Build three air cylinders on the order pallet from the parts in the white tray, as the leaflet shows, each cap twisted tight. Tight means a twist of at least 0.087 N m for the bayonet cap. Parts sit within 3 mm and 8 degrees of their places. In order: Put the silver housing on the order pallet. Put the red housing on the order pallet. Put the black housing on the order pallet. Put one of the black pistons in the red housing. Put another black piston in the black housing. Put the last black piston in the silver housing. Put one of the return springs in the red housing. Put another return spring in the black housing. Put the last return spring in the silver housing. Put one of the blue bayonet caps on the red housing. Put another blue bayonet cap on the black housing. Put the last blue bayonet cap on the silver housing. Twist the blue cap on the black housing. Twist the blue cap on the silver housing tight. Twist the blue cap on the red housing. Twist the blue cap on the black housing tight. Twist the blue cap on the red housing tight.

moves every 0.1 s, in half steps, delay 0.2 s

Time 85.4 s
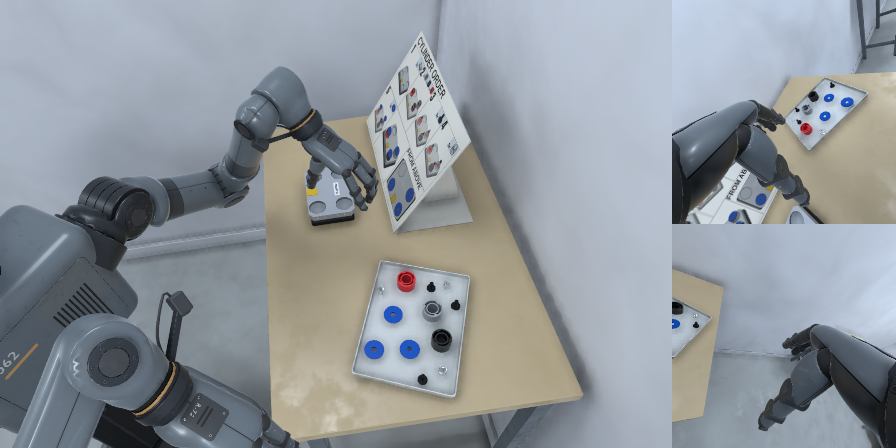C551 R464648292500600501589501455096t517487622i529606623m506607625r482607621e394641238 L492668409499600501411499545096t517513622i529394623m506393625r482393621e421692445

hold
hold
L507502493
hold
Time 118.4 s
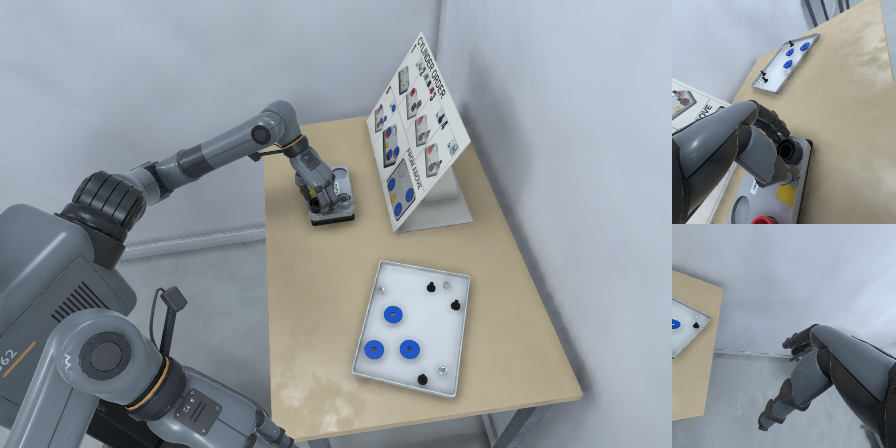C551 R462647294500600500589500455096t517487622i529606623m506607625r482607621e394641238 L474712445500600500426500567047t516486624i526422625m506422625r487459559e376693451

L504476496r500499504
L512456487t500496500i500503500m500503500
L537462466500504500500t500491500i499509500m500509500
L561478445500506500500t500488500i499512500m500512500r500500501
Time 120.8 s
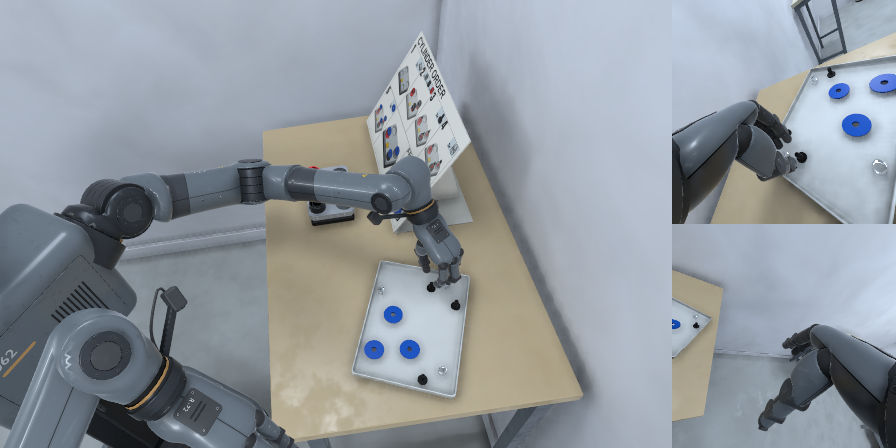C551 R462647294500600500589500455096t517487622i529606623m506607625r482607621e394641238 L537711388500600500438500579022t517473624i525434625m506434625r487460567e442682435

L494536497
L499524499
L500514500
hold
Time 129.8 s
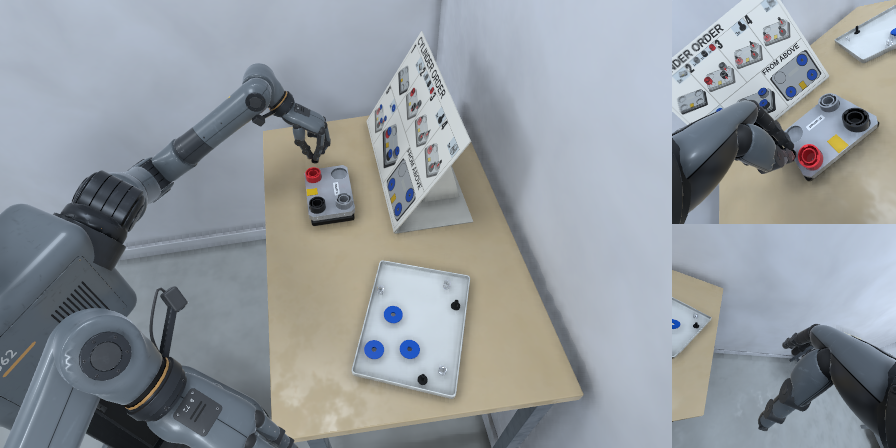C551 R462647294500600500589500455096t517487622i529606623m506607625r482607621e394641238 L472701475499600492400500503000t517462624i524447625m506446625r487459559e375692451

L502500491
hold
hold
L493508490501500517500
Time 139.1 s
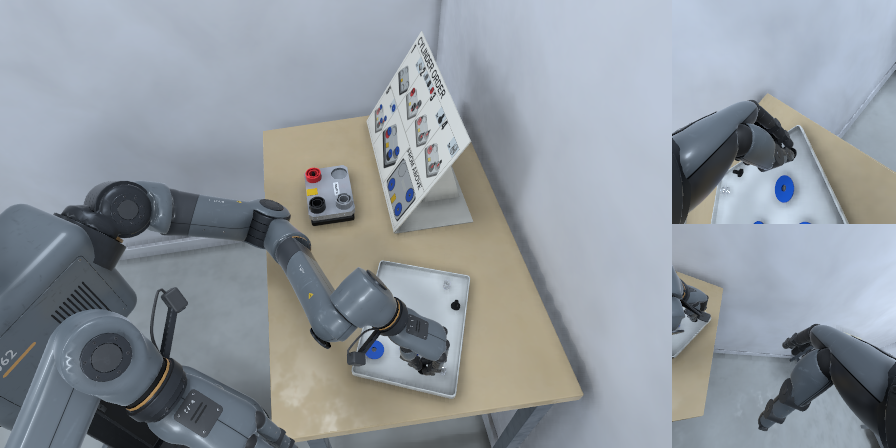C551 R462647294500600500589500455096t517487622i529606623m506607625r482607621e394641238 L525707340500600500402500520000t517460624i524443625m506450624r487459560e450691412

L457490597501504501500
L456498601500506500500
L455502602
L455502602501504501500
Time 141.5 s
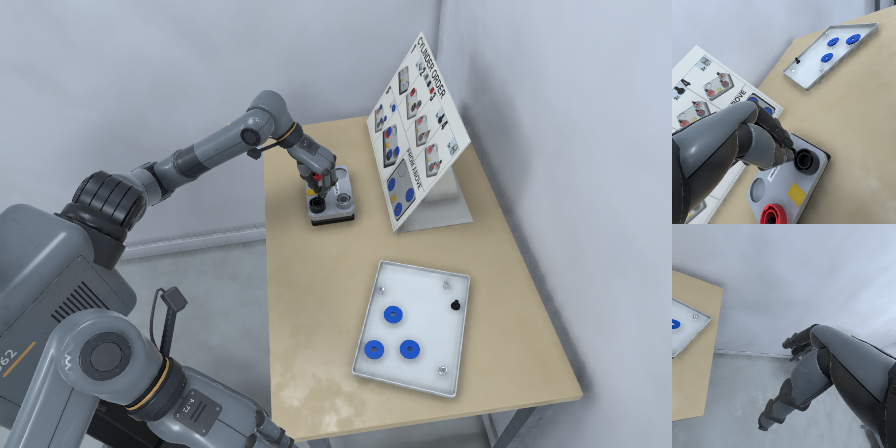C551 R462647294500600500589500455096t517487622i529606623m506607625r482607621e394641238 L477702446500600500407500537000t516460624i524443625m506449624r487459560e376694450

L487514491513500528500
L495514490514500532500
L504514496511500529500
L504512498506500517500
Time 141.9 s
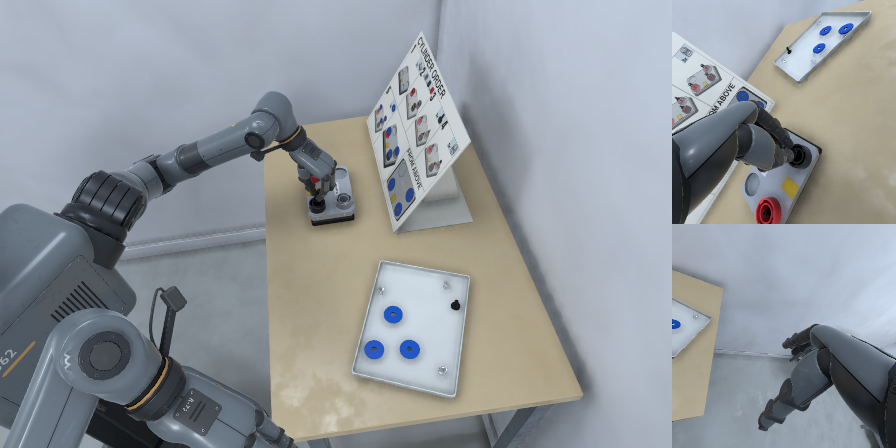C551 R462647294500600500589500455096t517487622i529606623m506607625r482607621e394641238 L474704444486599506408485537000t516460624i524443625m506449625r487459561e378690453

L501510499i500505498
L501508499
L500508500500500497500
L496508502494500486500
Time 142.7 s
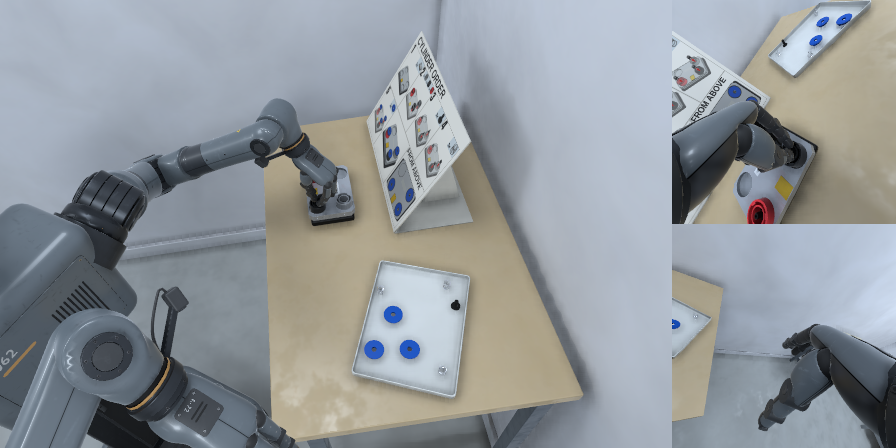C551 R462647294500600500589500455096t517487622i529606623m506607625r482607621e394641238 L474708444492600503407491537000t516460624i524444625m506449625r487459561e375692451

L497500500497500494500
hold
hold
L500500500t501496499i500503499
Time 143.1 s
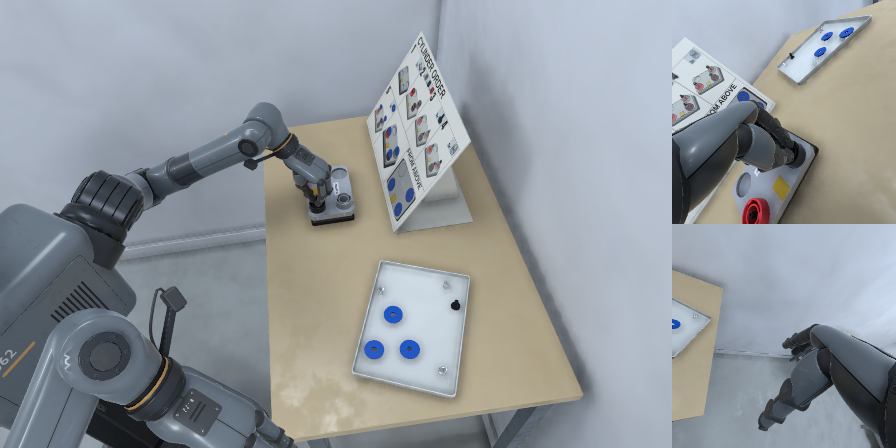C551 R462647294500600500589500455096t517487622i529606623m506607625r482607621e394641238 L473708445500600500407500537000t516460624i524444625m506449625r487459561e371695447

Lt500499500i500501500
Lt500501500i500499500m500499500
Lt500501500i500499500m500498500
Lt500502500i500498500m500497500
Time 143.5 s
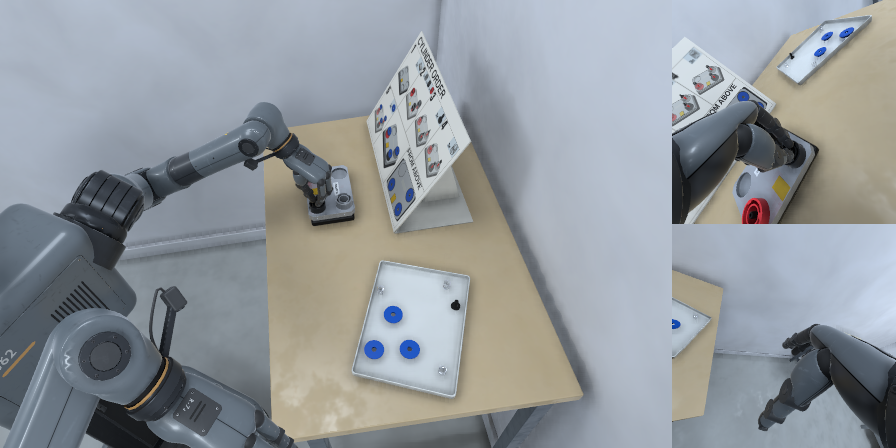C551 R462647294500600500589500455096t517487622i529606623m506607625r482607621e394641238 L473708445500600500407500537000t516461624i524443625m506449625r487459561e371695447

Lt500503500i500498500m500497500
Lt500506499i501495499m500492500r500500501
Lt500507500i501493499m500488500r500501503
Li501493499m500488500r500501504
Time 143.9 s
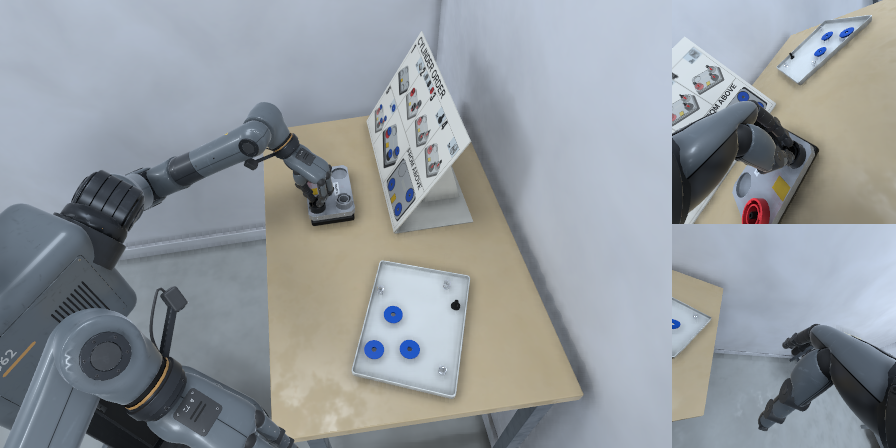C551 R462647294500600500589500455096t517487622i529606623m506607625r482607621e394641238 L473708445500600500407500537003t516463624i525440625m506447624r487459561e371695447

Lt501503500i500498500m500495500r500501504
L501498499t501503500
L508484491t501504501i500503501
L520470481t500501500m500501500r500500501
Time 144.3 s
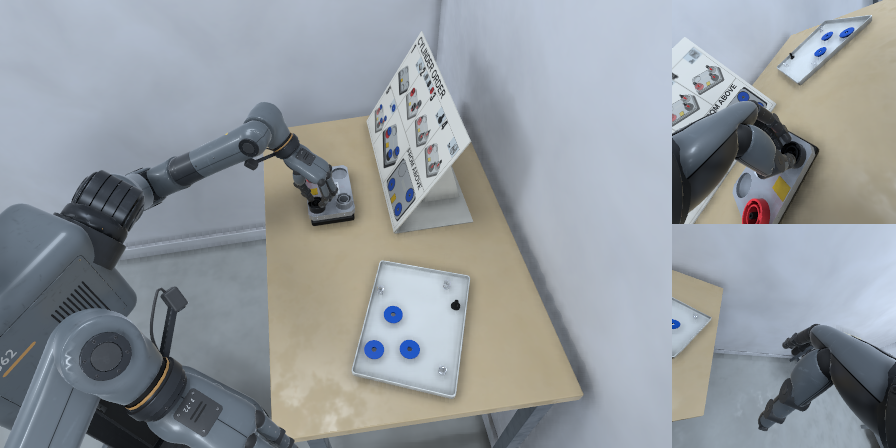C551 R462647294500600500589500455096t517487622i529606623m506607625r482607621e394641238 L474708445500600500407500537017t517469623i525435624m506435624r487460566e371695448

L545476457500498500500
L568492435t500499500
L580498427500498500500
L582500426501496499500
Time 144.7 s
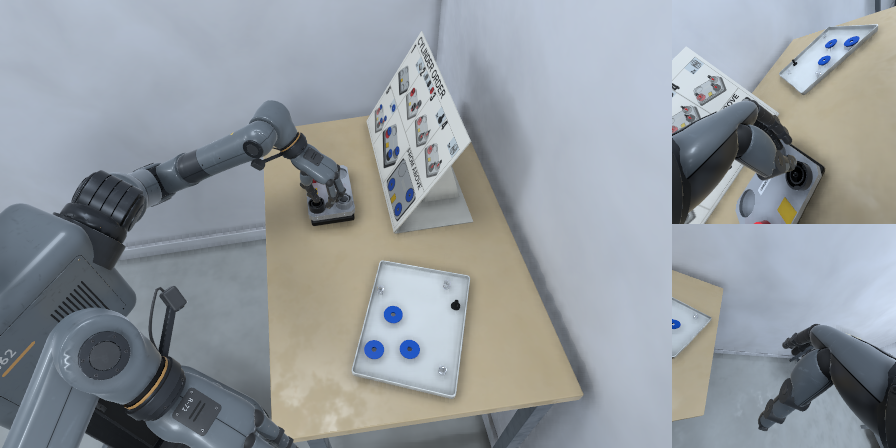C551 R462647295501600500589500455096t517487622i529606623m506607625r482607621e394641238 L481704438500600500407500536017t517470623i525437625m506436624r487460566e377694450

L579500426501496499500
L577498424
L580498424500498497500
L582500423500496497500
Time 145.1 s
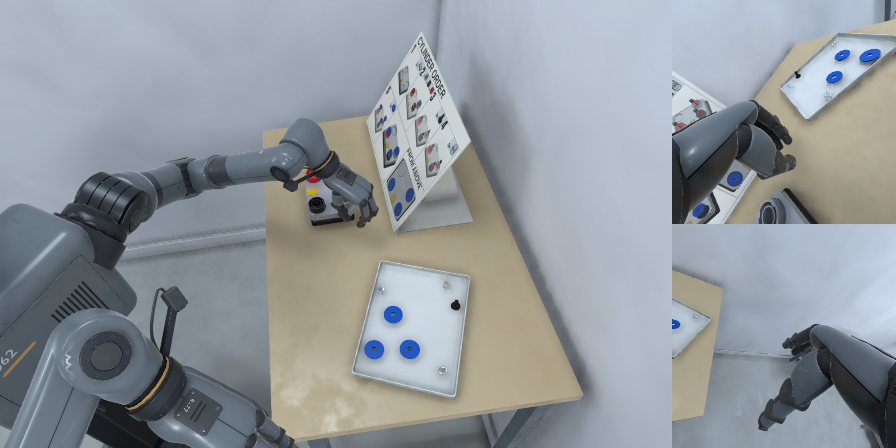C551 R462647294501600500589500455096t517487622i529606623m506607625r482607621e394641238 L501704420499600500406499534017t517470624i525437625m506436624r487460567e401692452

L582500423
L582498426499498499500
L580498424499496499500
L580500424
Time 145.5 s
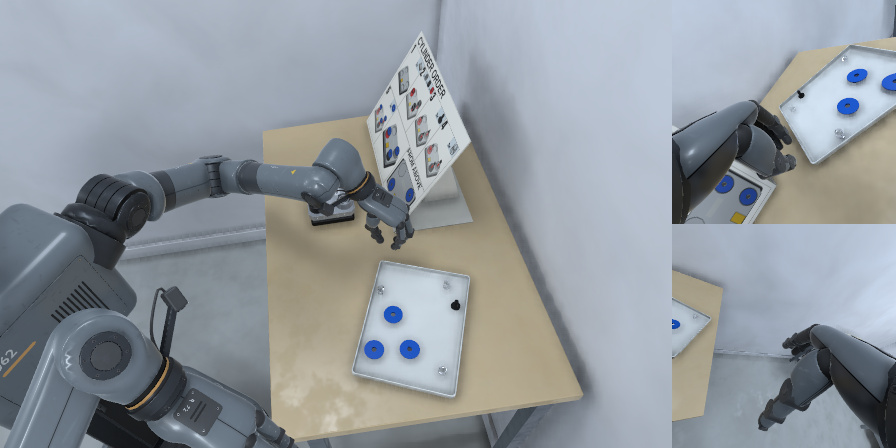C551 R462647294500600500589500455096t517487622i529606623m506607625r482607621e394641238 L517704405499600500406499533017t517470624i525437625m506436624r487460567e416690449

L580500424500498497500
L580502424500498497500
L576508429500498497500
L565516438499498499500
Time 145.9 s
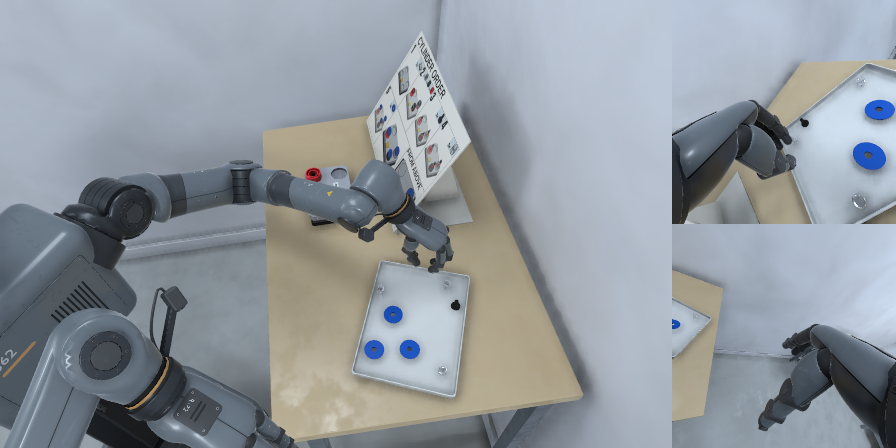C551 R462647294500600500589500455096t517487622i529606623m506607625r482607621e394641238 L534704389499600500405499531017t517470624i525437625m506436624r487460567e435686439

L546524453499498499500
L527528471
L512520487
L504508496
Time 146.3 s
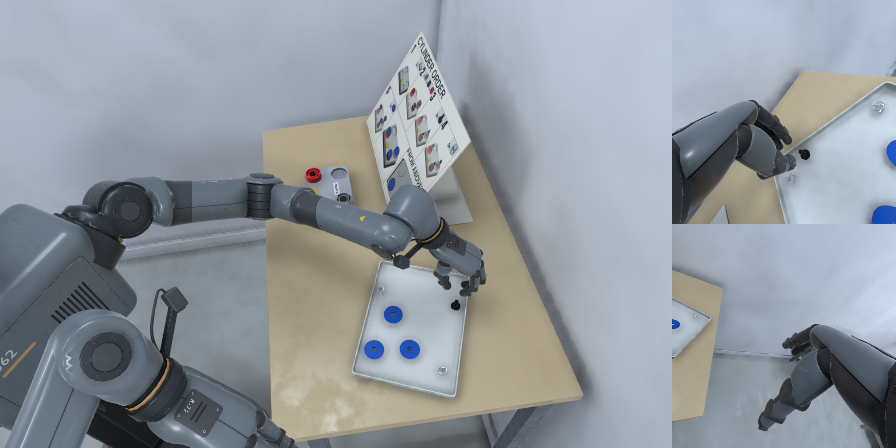C551 R463647294500600500589500455096t517487622i529606623m506607625r482607621e394641238 L547708378499600500404499529017t517470624i525437625m506436624r487460567e447684426

hold
L499500499
L499502499
L497520497
L494538495
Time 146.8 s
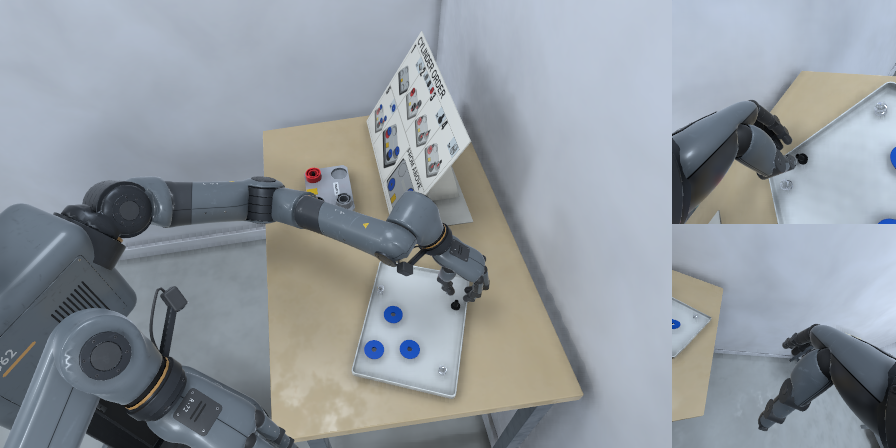C551 R462647294500600500589500455096t517487622i529606623m506607625r482607621e394641238 L548710377500600500404500529017t517470624i525437625m506436624r487460567e448685424

L496538496
L499528499
L499516499
hold
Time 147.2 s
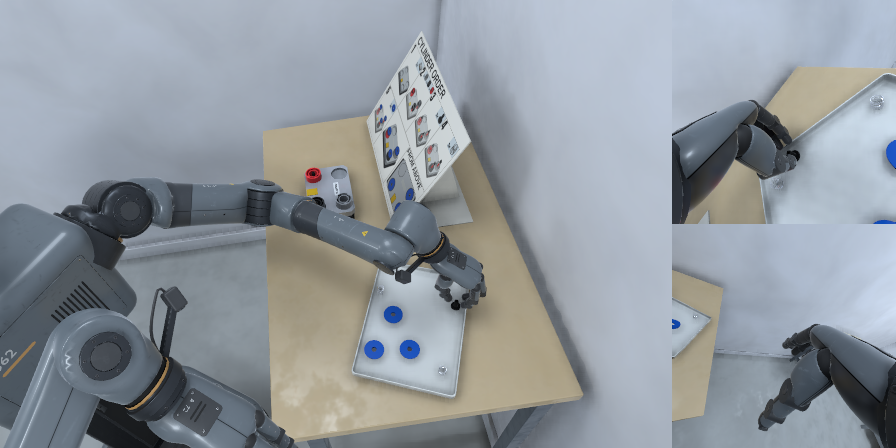C551 R462647294500600500589500455096t517487622i529606623m506607625r482607621e394641238 L547716376500600500404500529017t517470624i525437625m506436624r487460567e447687424

hold
Lt500497500i500504500m500502501
Lt500495500i499506500m500504501
Lt500495500i499506500m500505500
Lt500495500i499507500m500506500
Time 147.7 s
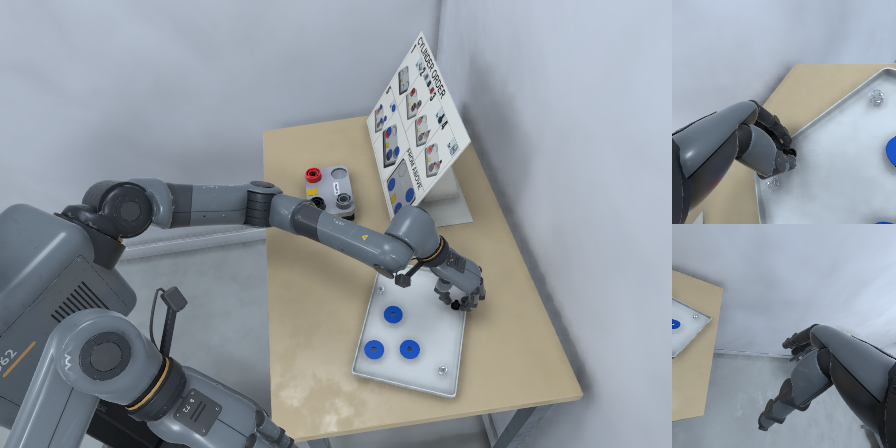C551 R462647294500600500589500455096t517487622i529606623m506607625r482607621e394641238 L547718376500600500404500529015t517469624i525438625m506437625r487460567e446688424

Lt500495500i499507500m500506500
Lt500495500m500506500
Li500503499m500505499
L499502501t500495498i500504498m500502498r500500499
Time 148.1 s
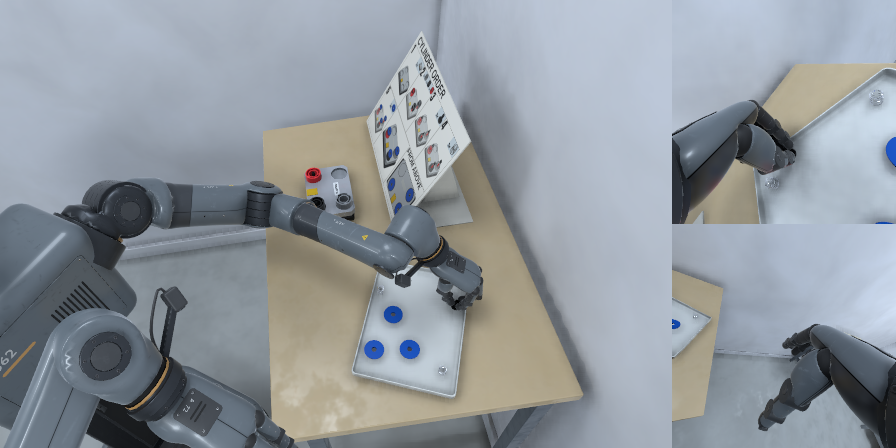C551 R462647294500600500589500455096t517487622i529606623m506607625r482607621e394641238 L547718376500600500404500529002t517463624i524446626m506444625r487460567e446688424

Lt501493497m500502498r500500497
L501502501
Lt501492498m500506498r500500497
Lr500500497
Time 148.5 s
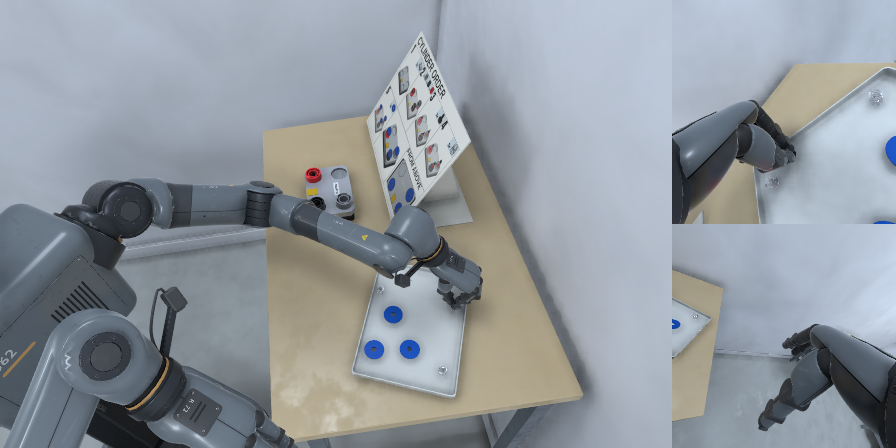C551 R462647294500600500589500455096t517487622i529606623m506607625r482607621e394641238 L547718376500600500404500529000t517462623i523453624m506445625r487460565e446688424

hold
L500498500
L500476500t501493498m500505498r500499498
L497448503t501494498m500504498
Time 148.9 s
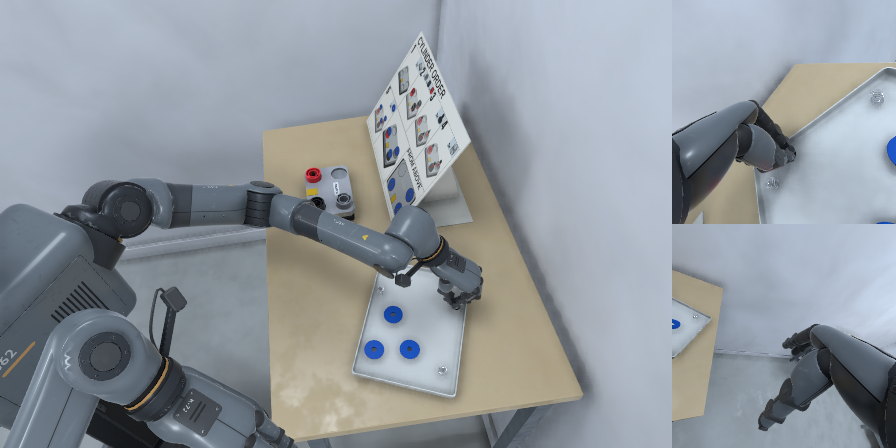C551 R462647294500600500589500455096t517487622i529606623m506607625r482607621e394641238 L547718376500600500404500529000t517461624i523454623m506446625r487460562e446688424

L489432512r500499499
L478430526r500500501
L463448550
L448470572m500505498
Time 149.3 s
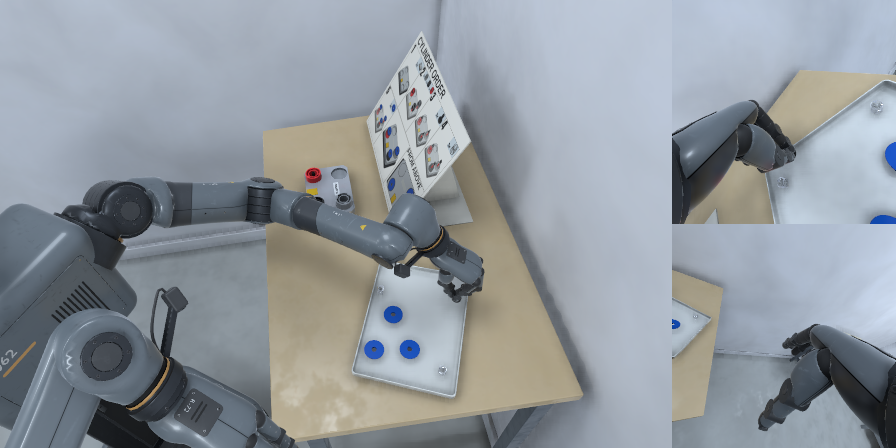C551 R463647294500600500589500455096t517487622i529606623m506607625r482607621e394641238 L547709377500600500404500529000t517461624i523454623m506445625r487459560e447686425

L441488582
L437498586t501493498
L436502585m500506497r500499499
L436500585
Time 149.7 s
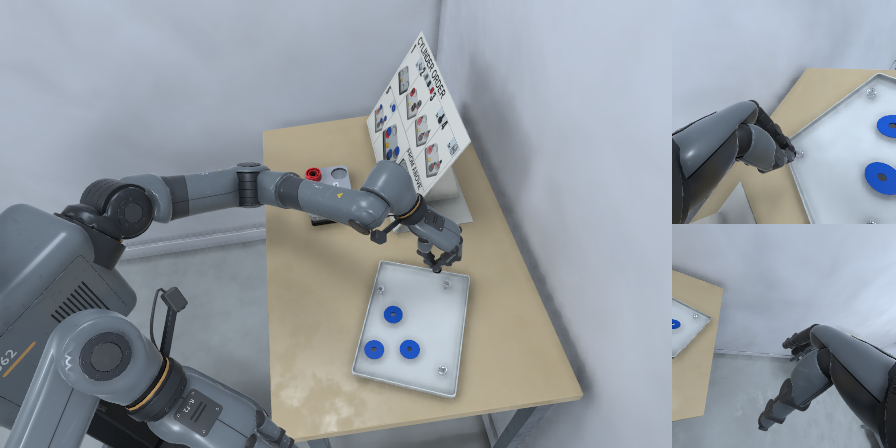C551 R462647294500600500590500455096t517487622i529606623m506607625r482607621e394641238 L536701391501600500404501529000t517461624i523454623m506445625r487459561e438685437

L437500586i500501500m500505498
L436502588
L436502588
L436502588
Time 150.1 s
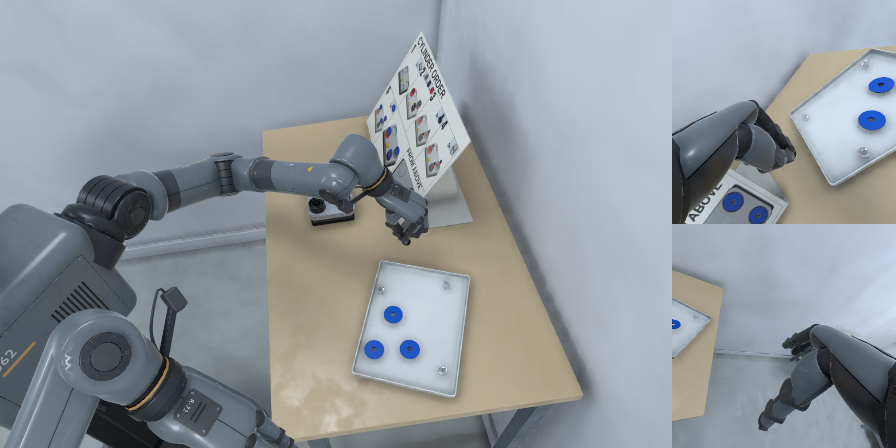C551 R462647294500600500589500455096t517487622i529606623m506607625r482607621e394641238 L520701412501600500404501529000t517461624i523453624m506445625r487458560e417687450

L436502588
L437502586
L437502586
L440502583
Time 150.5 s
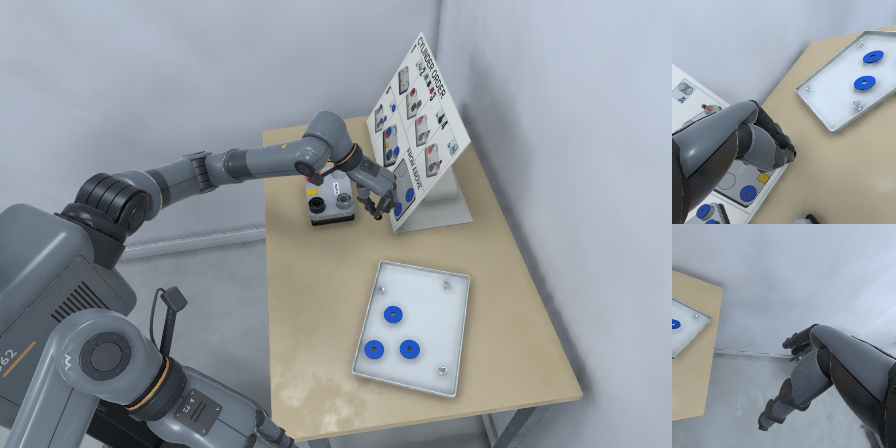C551 R462647294500600500589500455096t517487622i529606623m506607625r482607621e394641238 L508701428501600500404501529000t517461624i523453624m506445626r487458560e405690453

L453502566
L468502544
L484502523t501494499i500501500
Lt501495499
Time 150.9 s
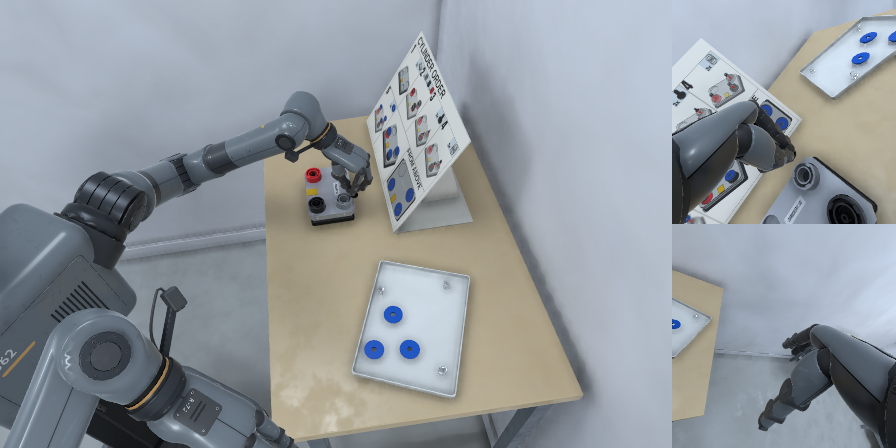C551 R462647295500600500590500455096t517487622i529606623m506607625r482607621e394641238 L495701445501600500404501529000t517461624i523453624m506445626r487458560e392691454

L500500500r500501501
hold
L499500499500500503500
L490506493505500515500
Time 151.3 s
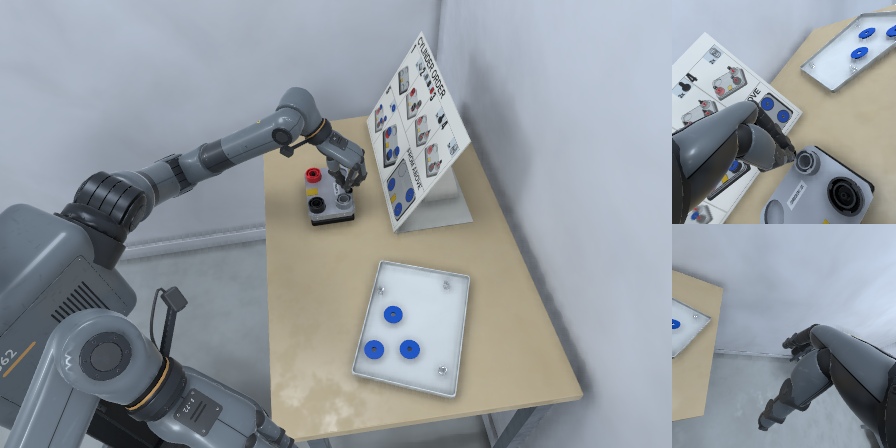C551 R462647294500600500589500455096t517487622i529606623m506607625r482607621e394641238 L493701448500600500404500529000t517461624i523453624m506445626r487458560e390691454

L484514488510500528500
L491516489511500532500
L503516494508500529500
L506512497505500518500
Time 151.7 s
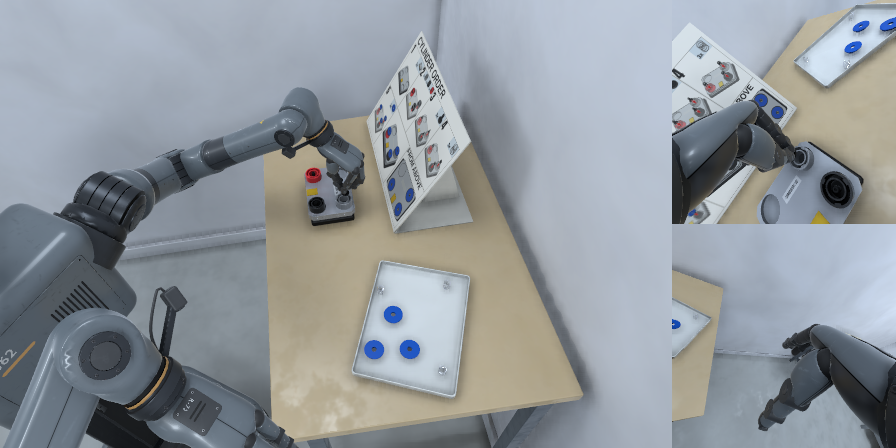C551 R462647294500600500589500455096t517487622i529606623m506607625r482607621e394641238 L491703446489599504405488529000t517462624i523453624m506445626r487459561e393688456

L503510500
L500510500
L500508500498500496500
L496508502495500485500
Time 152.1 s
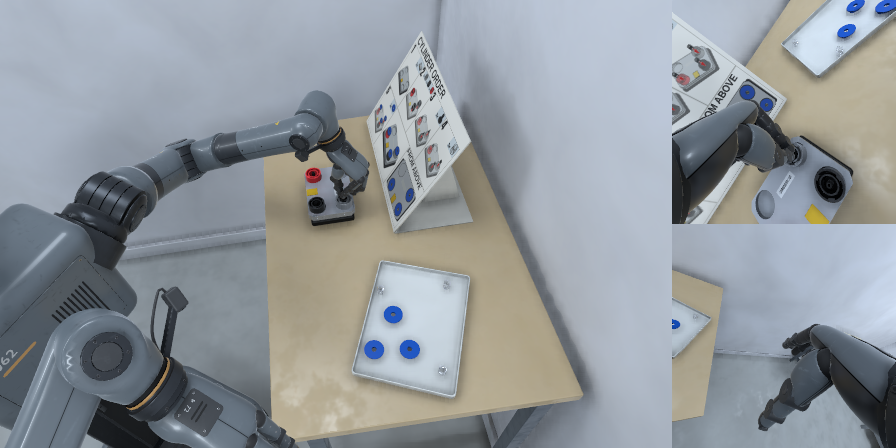C551 R463647294500600500589500455096t517487622i529606623m506607625r482607621e394641238 L491706446475596508408473528000t517462624i523453624m506445626r487459561e398684458

L490506502492500473500
L486504503490500469500
L487502505490500469500
L493502502493500480500
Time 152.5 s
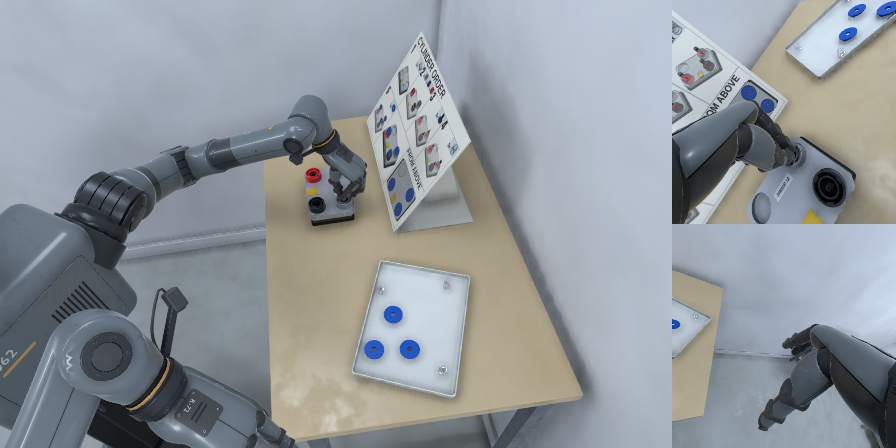C551 R463647294500600500589500455096t517487622i529606623m506607625r482607621e394641238 L491708446485599504405485529000t517462624i523453624m506445626r487459561e392688455

hold
hold
hold
Lt500496499m500504498
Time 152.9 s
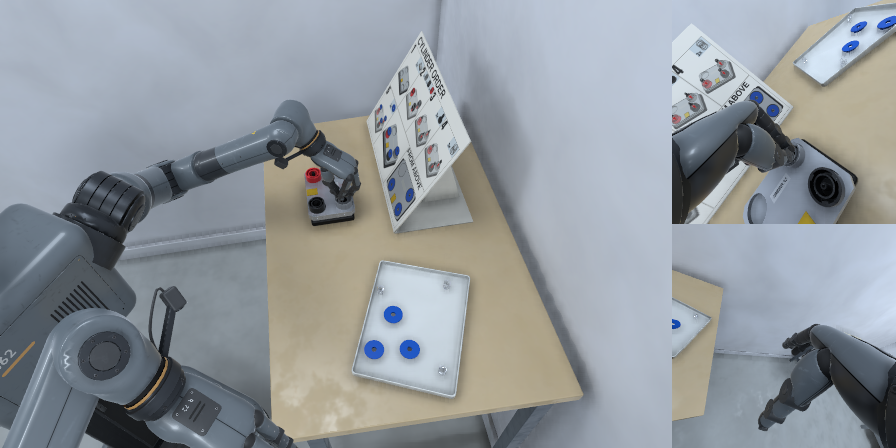C551 R462647294500600500589500455096t517487622i529606623m506607625r482607621e394641238 L489708446500600500404500529000t517462624i523453624m506445626r487459561e385694451

Lt500499499m500501499
Lt500501500i500499500m500499500
L500500500t500501500i500498501m500499500
Lt500501500i500497501m500498500
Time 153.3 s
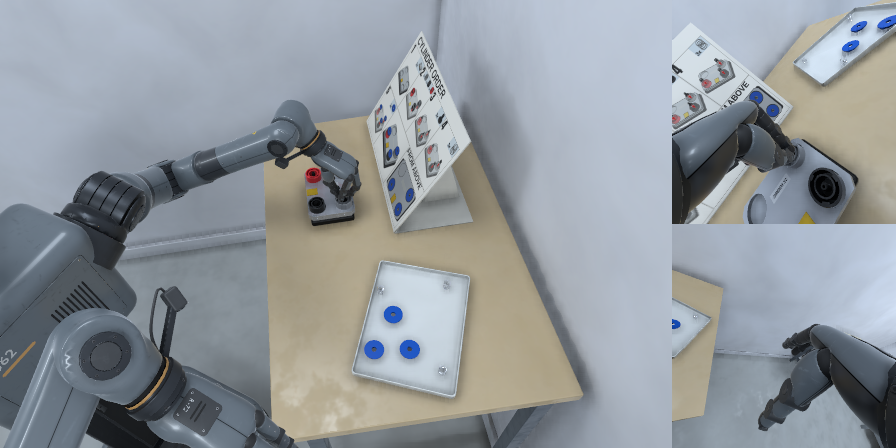C551 R462647294500600500589500455096t517487622i529606623m506607625r482607621e394641238 L489708446500600500404500529000t516462624i523454624m506445625r487459561e385694452

Lt501502500i501493502m500498500
Lt501504499i501490501m500495499r500500501
Lt501505499i502484501m500492498r500501503
Lt500503500i502483500r500501504
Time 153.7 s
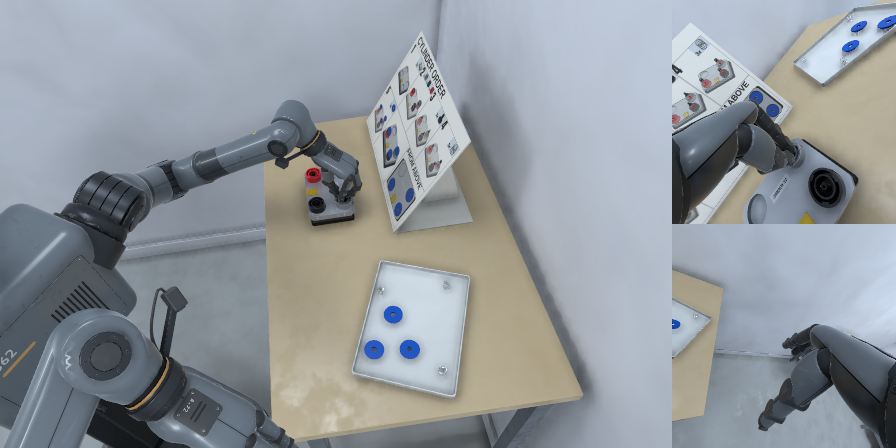C551 R462647294500600500589500455096t517487622i529606623m506607625r482607621e394641238 L489708446500600500404500529001t516465624i523453624m506442626r487459561e385694452

Lt500501500i501485499m500496499r500500504
L500498500t500502500i501493499m500498500
L505484494t500507500i500495500m500495501
L516472482i500498501m500497501r500500501
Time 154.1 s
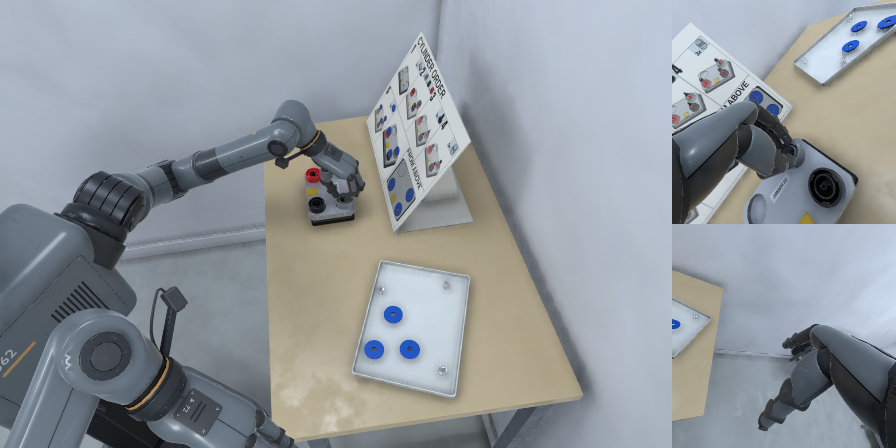C551 R462647294500600500589500455096t517487622i529606623m506607625r482607621e394641238 L489708446500600500404500529018t517469624i525435624m506434624r487460565e385694452

L538478459t500504500
L557492438
L569498428
L570500426
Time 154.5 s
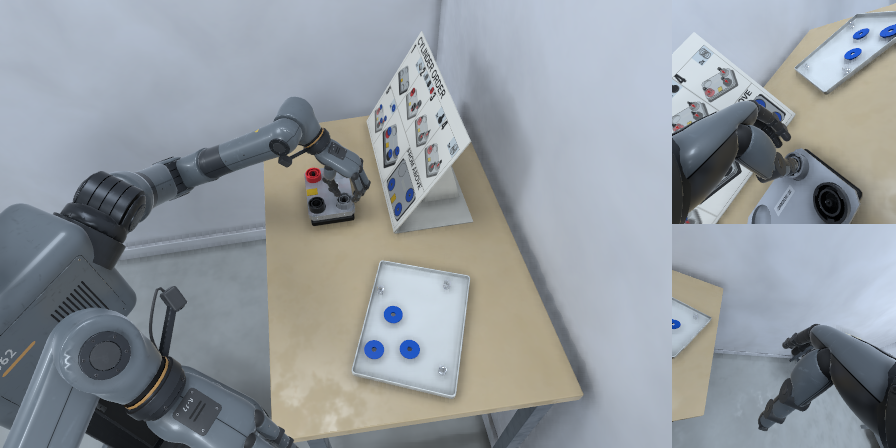C551 R462647295501600500589500455096t517487622i529606623m506607625r482607621e394641238 L495704440500600500404500529028t516475624i526431625m506431625r487460566e394692453

L568498426
L568498426
L569498428
L570500426
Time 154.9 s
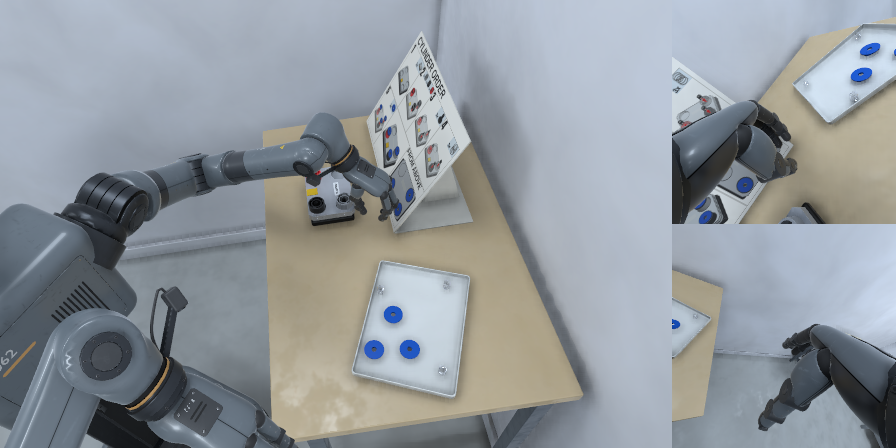C551 R462647294500600500589500455096t517487622i529606623m506607625r482607621e394641238 L511704424499600500404499529028t517475624i526431625m506431625r487460567e410689451

L569500425
L569500425
L568502426
L566506428
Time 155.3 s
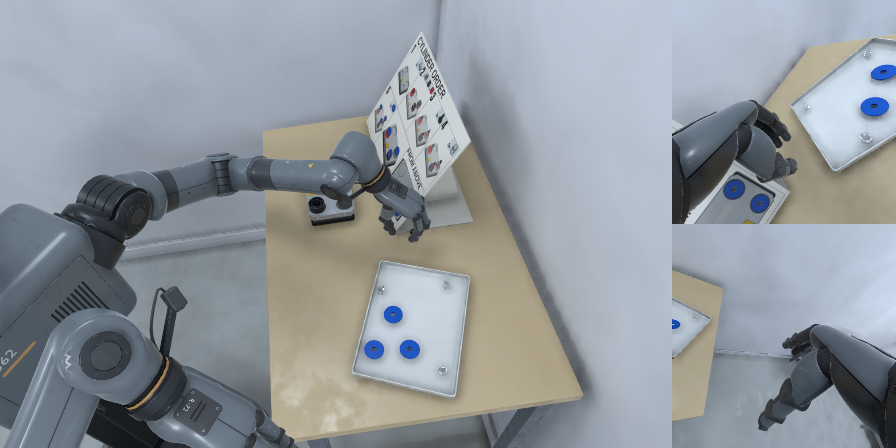C551 R462647294500600500589500455096t517487622i529606623m506607625r482607621e394641238 L526704408499600500404499529028t517475624i526431625m506431625r487460567e428686445

L562514432500500497500
L554522441
L536530460
L519532479
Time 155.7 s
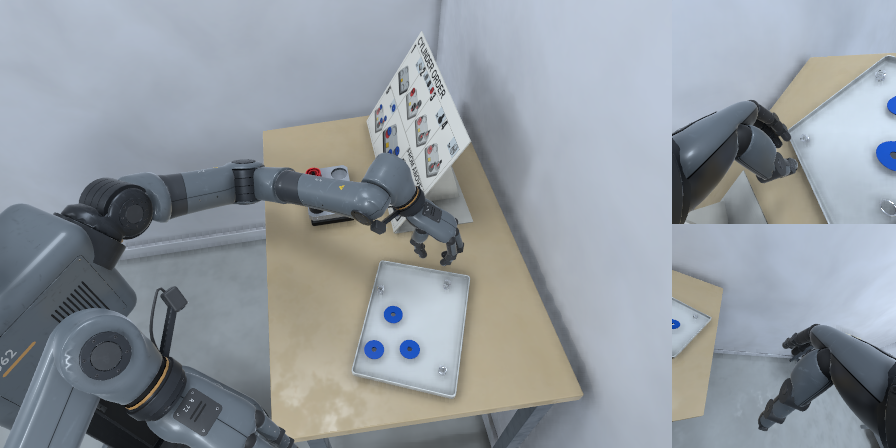C551 R462647294500600500589500455096t517487622i529606623m506607625r482607621e394641238 L539706395499600500404499529028t517475624i526431625m506431625r487460567e438685437

L505522491
hold
hold
hold
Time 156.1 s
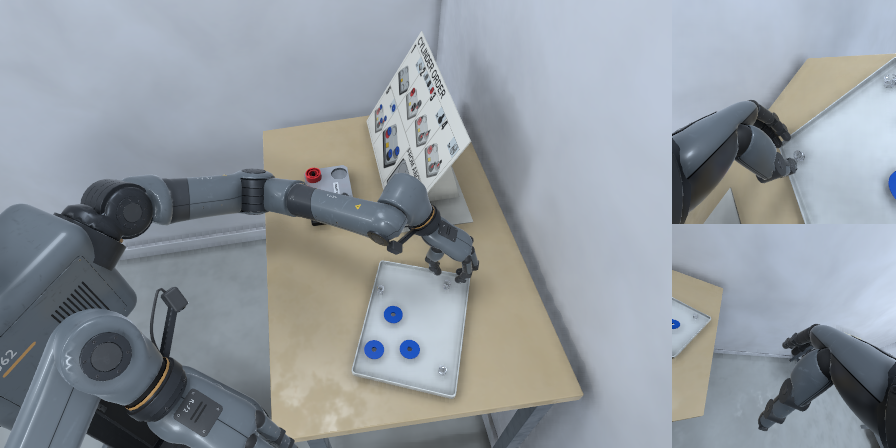C551 R462647294500600500589500455096t517487622i529606623m506607625r482607621e394641238 L545711389500600500404500529028t517475624i526431625m506431625r487460567e442686432

L498520496
L497540494
L498540496
L500528500
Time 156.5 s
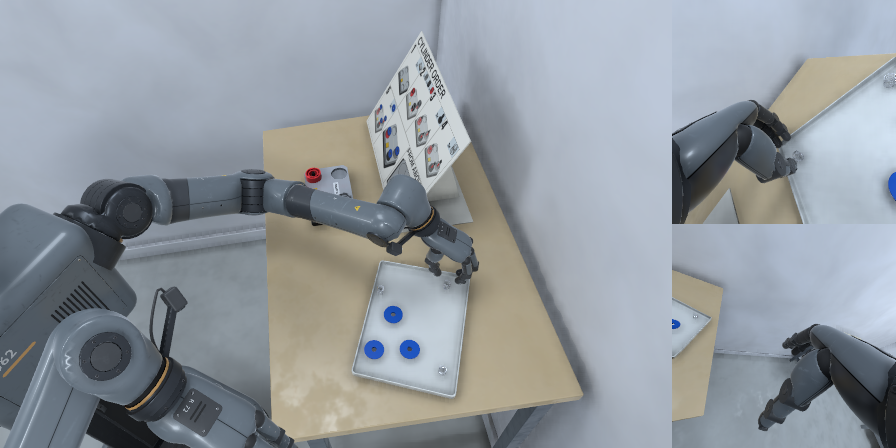C551 R462647294500600500589500455096t517487622i529606623m506607625r482607621e394641238 L544714388500600500404500529028t517475624i526431625m506431625r487460567e441688431

L500514500
hold
hold
L500500500t500496500i500503500m500503500
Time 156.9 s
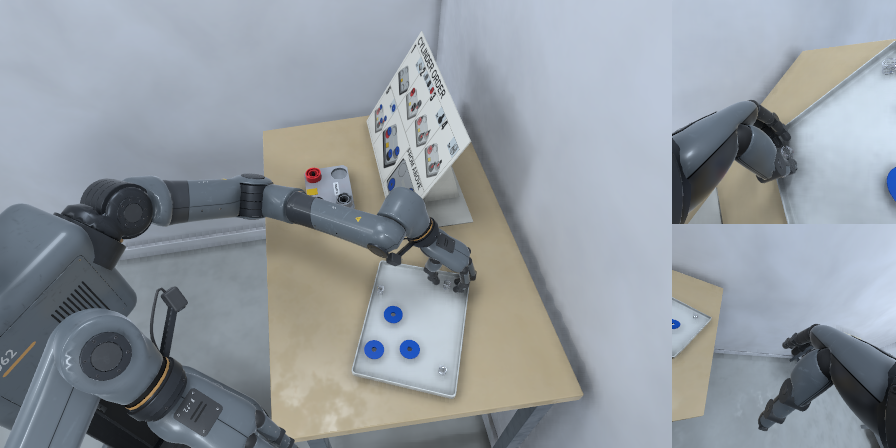C551 R462647294500600500589500455096t517487622i529606623m506607625r482607621e394641238 L544719388500600500404500529028t517475624i526431625m506431625r487460567e440689431

Lt500494500i500505500m500506500
hold
Lt500495500i500505500m500506500
Lt500496500i500505500m500506500
Lt500496500i500505500m500506500
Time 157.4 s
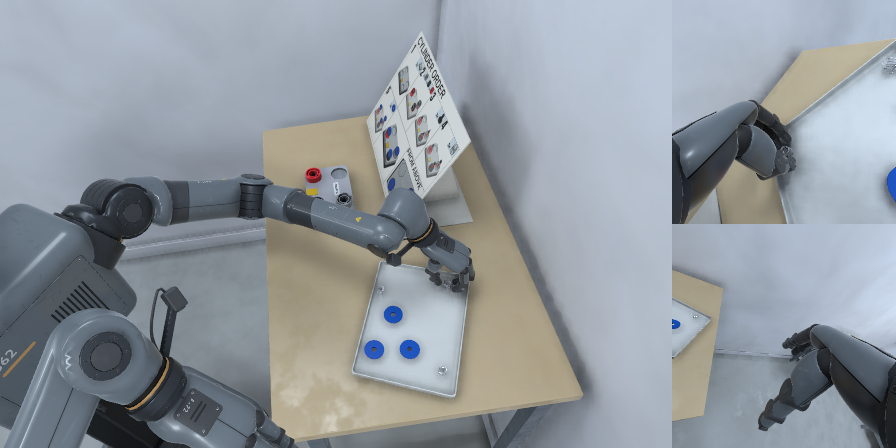C551 R462647294500600500589500455096t517487622i529606623m506607625r482607621e394641238 L544720388500600500404500529017t517470624i525435625m506436625r487460567e441689431

Lt500496500i500505500m500506500
Li499505500m500506500
Lt500498499i500501499m500502499
Lt501495498i500501499m500502498r500500498
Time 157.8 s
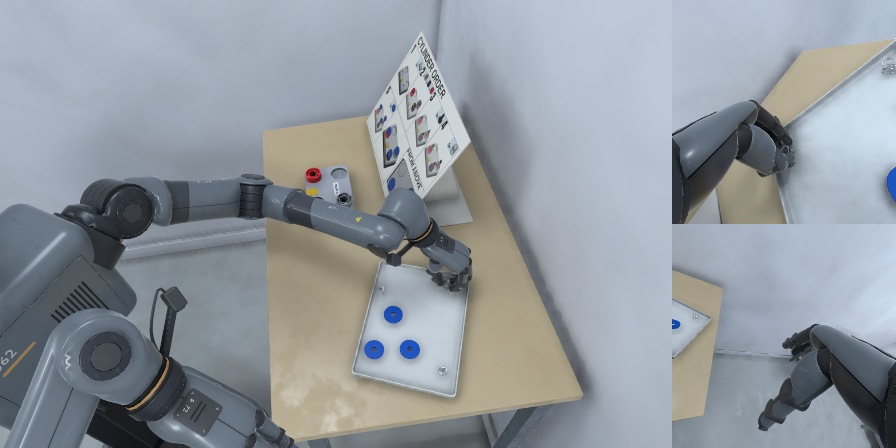C551 R462647294500600500589500455096t517487622i529606623m506607625r482607621e394641238 L544720388500600500404500529009t517466624i525440625m506442625r487460567e441689431

Lm500501498r500500497
L500502500
L500504500t500496499r500500497
hold
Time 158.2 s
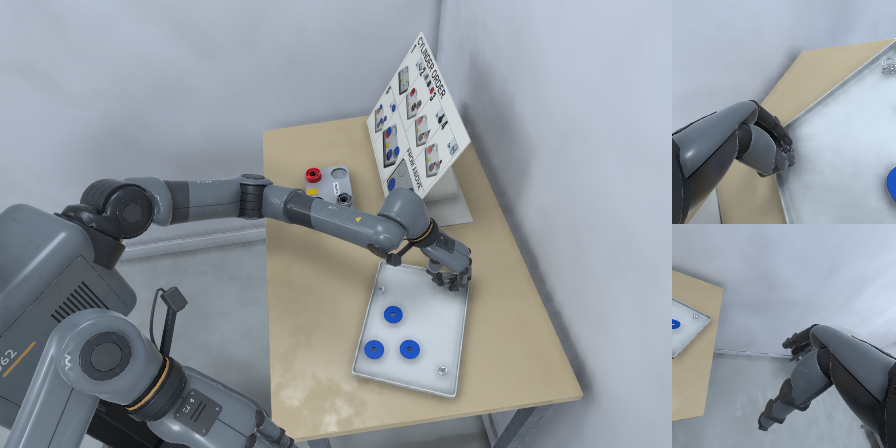C551 R462647294500600500589500455096t517487622i529606623m506607625r482607621e394641238 L544720388500600500404500529007t517466623i525441625m506443625r487460565e441689431

hold
L500476500
L499448501
L489430512
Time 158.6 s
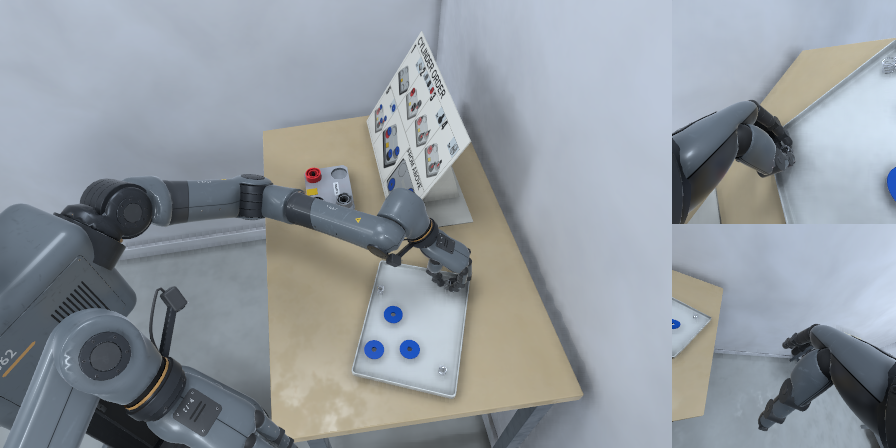C551 R462647294500600500589500455096t517487622i529606623m506607625r482607621e394641238 L544720388500600500404500529007t517466623i525440625m506443625r487460562e441689431

L476430524
L458448546
L445468563
L435486574
